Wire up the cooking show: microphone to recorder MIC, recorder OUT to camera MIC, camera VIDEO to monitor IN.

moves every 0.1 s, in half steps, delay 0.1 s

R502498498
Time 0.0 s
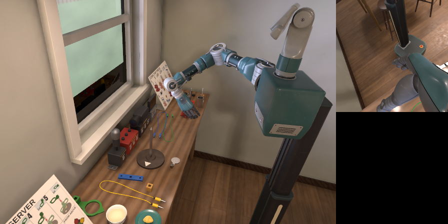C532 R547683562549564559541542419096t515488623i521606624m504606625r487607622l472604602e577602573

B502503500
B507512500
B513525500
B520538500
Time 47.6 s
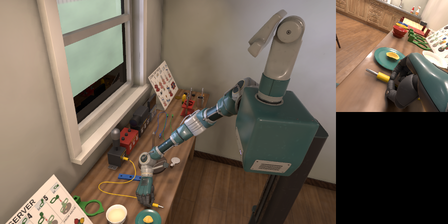C532 R492754439524590465470473409000t518537607i519553609m506543574r490540566l479540559e543664490

Rt500504498i501494497m500500497r500500497l500500497
Rt500504498
Rm500500497r500500497
R504498499m500500497r500500497l501500498
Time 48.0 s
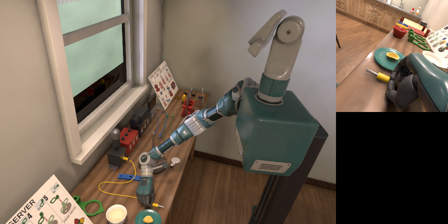C532 R492754439524590465470473409000t518536606i519552609m506543571r490540563l479540557e543664490

R504494499i501495497m500500497l501501498
R504488499m500500497r500500497l500501498
R502482498t500503499i501496498m500500497r500501498l500501498
R502476498m500500499l500500499
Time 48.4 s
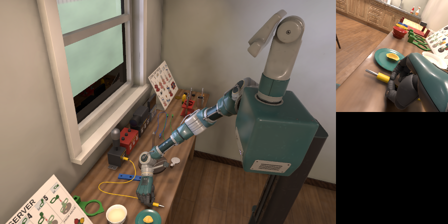C532 R492753439525590465470473409000t518536607i519552609m506544568r490540560l479540554e544663491

R502470498
R503468496t500504498m500500501r500501501l500500501
R502478498
hold
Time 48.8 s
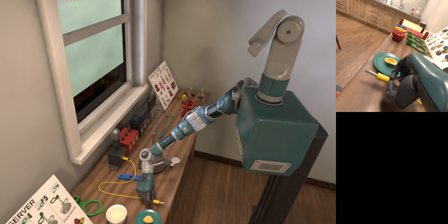C532 R492747439524590465470473409000t518536607i519552609m506544567r490541560l479541554e545661495

hold
hold
R500464498504488501500
R498430500510476502500
R495402503512466504500
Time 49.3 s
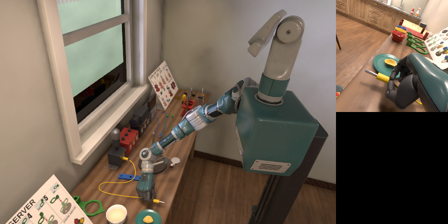C532 R493745439525591466472473408000t518536607i519552609m506544567r490542561l478541555e545660497

R499402504513464504500
R501408508512462504500
R502422511511460506500t500505498i501496497r500500499
R506434513509460506500i501495497m500501499l500500499
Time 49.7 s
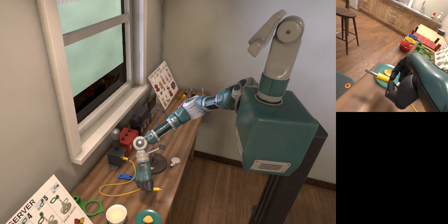C532 R492727441529594480496481402000t518536607i519552609m506544567r490542561l478541555e540649505

R508440513509460508500t500505497m500501498r500500498l500500498e472460509
R508444515507460507500
R508444515507460507500
R508444515507462507500t500505498i500496497
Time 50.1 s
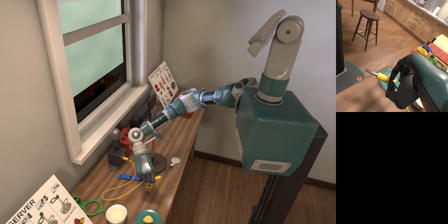C532 R492714444527596494524487404000t517536607i520552609m506545566r490542559l478541553e535641507

R508444515509462508500t500504498
R508444515509460508500m500500501r500500501l501500501
R510446516509460508500m500499502
R511450518507460507500
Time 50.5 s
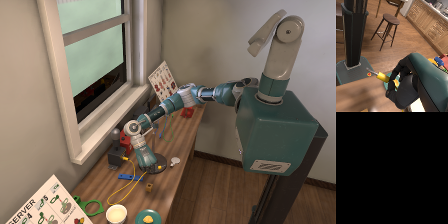C532 R493703448522597506550494413000t517536607i519552609m506544566r490542559l478541553e531634508

R512456524507460507500l500500501
R513466529507460507500
R516474535507462509500
R520482540505462509500
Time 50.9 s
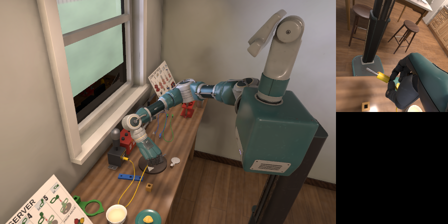C532 R495694454513598515572501430000t517536607i519552609m506543567r490542560l479541554e530629510

R521488544505460509500
R523490544505460509500
R521490546507460509500
R521488546505462509500
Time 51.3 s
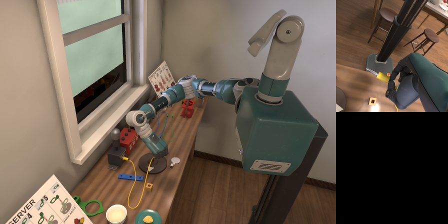C532 R498692463502598520588508452000t517536607i519552609m506543567r490542560l479541554e533625513

R521488546505462509500
R523488546505462509500
R523490546507460509500
R523490544505460509500
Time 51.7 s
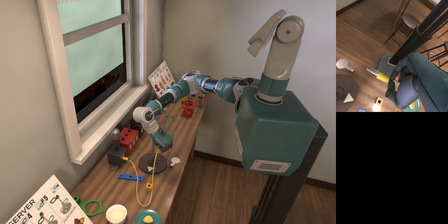C532 R501690473490597522596515478000t517536607i519552609m506543567r490542560l479541554e538622518

R521490544505460509500
R521490546504462511500
R520494548504462511500
R520500548502462512500
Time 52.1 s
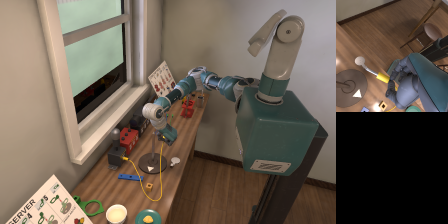C532 R505688483477595520597522505000t517536607i519552609m506543567r490542560l479541554e546618523

R518506548500462514500
R516514549497464518500
R514522551495464519500
R514526551492466521500
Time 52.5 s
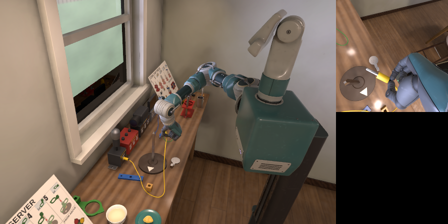C532 R508689493464592512590532530000t517536607i519552608m506543567r490542560l479541554e558613529

R512528551490466521500
R512528551491466519500r499500501
R511528553491466519500r499500500
R511526553492466521500t501505498i501495497m500501499l500500499
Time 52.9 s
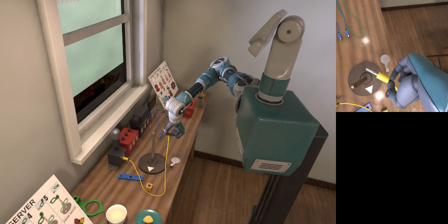C532 R509695503450587496575545548000t517536607i519552608m506543567r490542560l479541554e574607532

R511528553490466521500r500500498
R509532552490466521500m500501498r500501498l500500498
R501538553490466521500
R487554553487466518500r500501499
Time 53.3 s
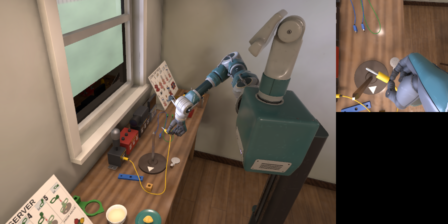C532 R511700514442578478555558560000t517536607i519552608m506544566r490542559l478541553e586601532

R469570554485468516500
R451584551484470511500
R438588544484474510500
R432588533485478506500
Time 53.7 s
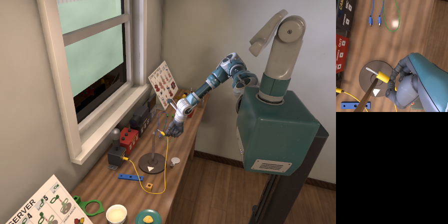C532 R506713524441568457534569564000t517536607i519552608m506545565r490543558l478541552e583604532

R427586522487480504500e410578481
R423580501490484500500e405582472
R417572484492486497500
R424560471495490495500
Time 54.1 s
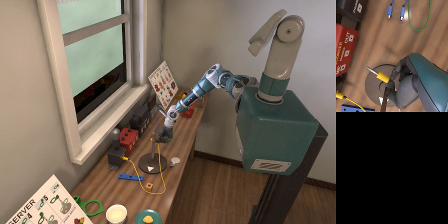C532 R491731529446562443523576561000t517536607i519552608m506545565r490543558l478541552e566619529

R434548469499494496500
R450536473501498496500
R463526480t500504498i501496498
R482514489m500500501r500499501l501500501
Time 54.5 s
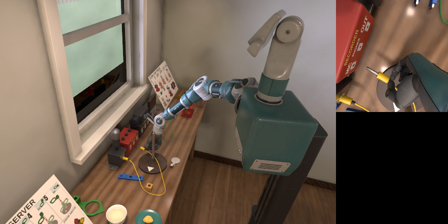C532 R477741524451562439522577560000t517536607i519552608m506545565r490543558l478541552e552632521

R493504493m500499502r500499502
Ri500497498l501500502
Rm500500502
hold
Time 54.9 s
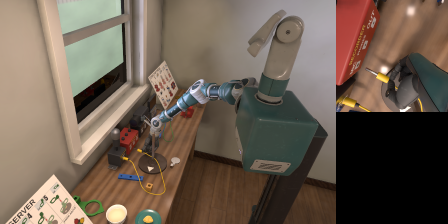C532 R474744522451562439523577560000t517536607i519552609m506544567r490542559l479541554e549635519

hold
R502496498
hold
Re500504502
R503496496e503506507
Re506506511
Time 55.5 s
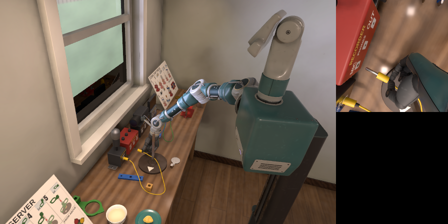C532 R475743523451562439523577560000t517536607i519552609m506544568r490542560l479541554e549634519

Re508508513
Re510510514
Re512512514
Re514514514
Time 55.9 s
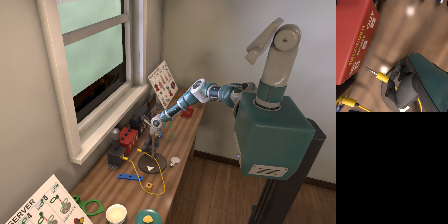C532 R474743523451562439523577560000t517536607i519552609m506544568r490542560l479541554e551635522

Re514516514
Re514516514
R503496496e516518513
Re514520511
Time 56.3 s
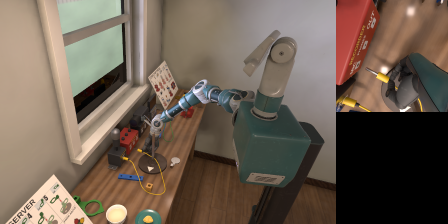C532 R475743523451562439523577560000t517536607i519552609m506544568r490542560l479541554e554638525

Re513518508
R503498496e511518508
Re511520508
R503500496e511522508
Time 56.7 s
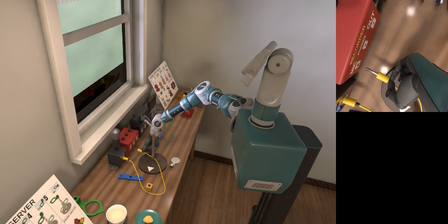C532 R475743523451562439523577560000t517536607i519552609m506544568r490542560l479541554e557641527

Re509518506
Re506514503
hold
hold
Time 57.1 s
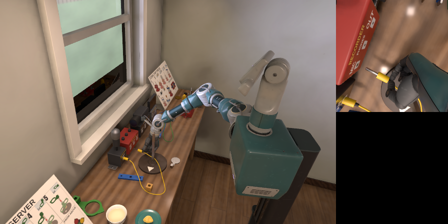C532 R475743522451562439523577560000t517536607i519552609m506544568r490542560l479541554e559643529

hold
R498500502500494498500
R495498505499490496500
R493498507499488494500
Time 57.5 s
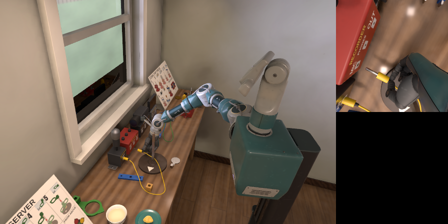C532 R474743523453563438522577560000t517536607i519552609m506544568r490542560l479541554e559644528

R493498505499488494500
R491498505499488494500
R493496507499490496500
R491496507499490496500
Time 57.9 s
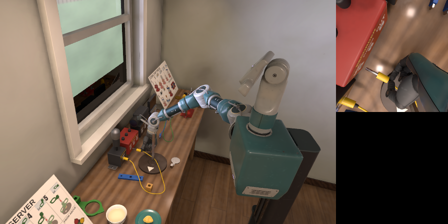C532 R473743524461564433521576561000t517536607i519552609m506544568r490542560l479541554e556645527

R489498506499492496500
R485498504
R488498502
hold
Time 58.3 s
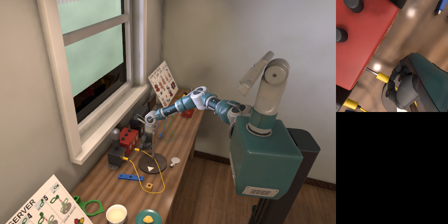C532 R470743526466564431520577561000t517536607i519552609m506544568r490542560l479541554e552647525

R498498498
hold
hold
hold
